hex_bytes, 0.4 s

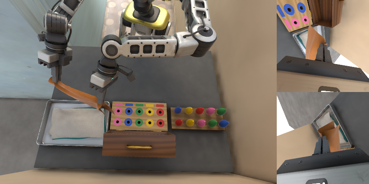R -311 535 267, -27 79 -55, 34 61 71, 2. L -128 534 179, -27 79 -55, -34 -61 -71, 2. Base. Camera 1561, 2 93 37, 100 -2 0

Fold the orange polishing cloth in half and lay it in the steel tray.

80B7748728507B97A6F707E282E8287AF8467A4FAA800800800
